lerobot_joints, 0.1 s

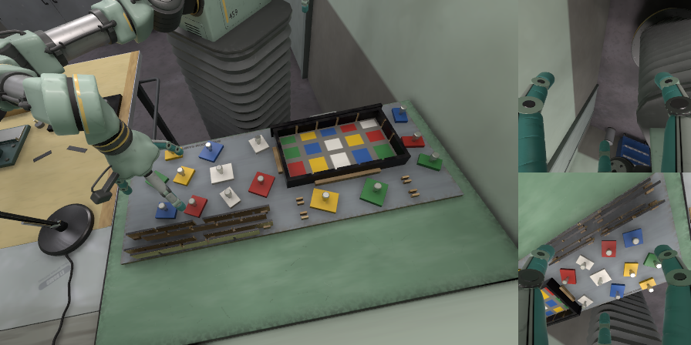R joints 49 97 -42 110 -118 114 -14, 316 -525 232, 1 6 -100, -99 15 0, 142, tips 0 -82 147, 71 41 147, -71 41 147. L joints 159 12 -131 131 -60 85 -41, 264 158 353, -12 39 -92, 4 -92 -39, 142, tips 0 82 147, 71 -41 147, -71 -41 147. Torso joints 383. Base. Camera 690 -552 679, -41 33 -85, 75 65 -11
{"right_j1.pos": 48.6, "right_j2.pos": 97.3, "right_j3.pos": -41.5, "right_j4.pos": 110.2, "right_j5.pos": -117.6, "right_j6.pos": 114.2, "right_j7.pos": -13.6, "right_grip.pos": 100, "right_thumb_x.pos": 0.0, "right_thumb_y.pos": -81.8, "right_thumb_z.pos": 146.7, "right_index_x.pos": 70.7, "right_index_y.pos": 40.8, "right_index_z.pos": 146.7, "right_middle_x.pos": -70.7, "right_middle_y.pos": 40.8, "right_middle_z.pos": 146.7, "left_j1.pos": 158.6, "left_j2.pos": 12.3, "left_j3.pos": -131.1, "left_j4.pos": 131.0, "left_j5.pos": -59.8, "left_j6.pos": 85.4, "left_j7.pos": -41.1, "left_grip.pos": 100, "left_thumb_x.pos": 0.0, "left_thumb_y.pos": 82.0, "left_thumb_z.pos": 146.6, "left_index_x.pos": 71.1, "left_index_y.pos": -41.0, "left_index_z.pos": 146.5, "left_middle_x.pos": -71.1, "left_middle_y.pos": -41.0, "left_middle_z.pos": 146.5, "t1.pos": 382.8, "forward.pos": 0.0, "left.pos": 0.0, "turn_left.pos": 0.0}

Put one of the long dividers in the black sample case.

{"right_j1.pos": 53.0, "right_j2.pos": 95.7, "right_j3.pos": -46.7, "right_j4.pos": 109.1, "right_j5.pos": -118.5, "right_j6.pos": 113.7, "right_j7.pos": -35.3, "right_grip.pos": 100, "right_thumb_x.pos": 0.0, "right_thumb_y.pos": -81.8, "right_thumb_z.pos": 146.7, "right_index_x.pos": 70.7, "right_index_y.pos": 40.8, "right_index_z.pos": 146.8, "right_middle_x.pos": -70.7, "right_middle_y.pos": 40.8, "right_middle_z.pos": 146.8, "left_j1.pos": 158.5, "left_j2.pos": 12.3, "left_j3.pos": -131.1, "left_j4.pos": 131.1, "left_j5.pos": -59.8, "left_j6.pos": 85.2, "left_j7.pos": -40.9, "left_grip.pos": 100, "left_thumb_x.pos": 0.0, "left_thumb_y.pos": 82.0, "left_thumb_z.pos": 146.6, "left_index_x.pos": 71.1, "left_index_y.pos": -41.1, "left_index_z.pos": 146.5, "left_middle_x.pos": -71.1, "left_middle_y.pos": -41.0, "left_middle_z.pos": 146.5, "t1.pos": 383.3, "forward.pos": 0.0, "left.pos": 0.0, "turn_left.pos": 0.0}
